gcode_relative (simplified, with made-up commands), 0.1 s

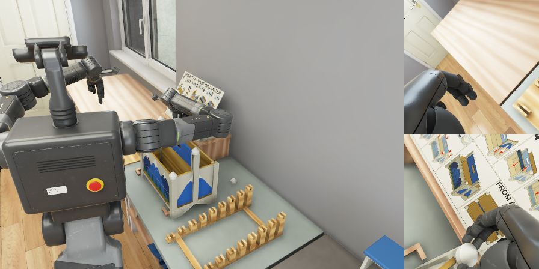R 485 -440 1037, 0 0 -100, 71 -70 0, 26, tips 15 26 124, 24 66 125, 6 67 125, -10 42 60, -22 40 54. L 599 -66 1173, 3 1 -100, -100 0 -3, 60, tips 15 -9 124, 24 -84 125, 6 -84 125, -10 -40 66, -21 -39 59. Base. Camera -794 -158 1719, 83 -27 -49, -28 -96 4

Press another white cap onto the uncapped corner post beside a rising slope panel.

T1 G91 G1 X0.4 Y0.4 Z-3.7 A-0.3 B-0.4 C0.0 S10.7
T1 M100 (thumb) 0.0 -1.3 0.5
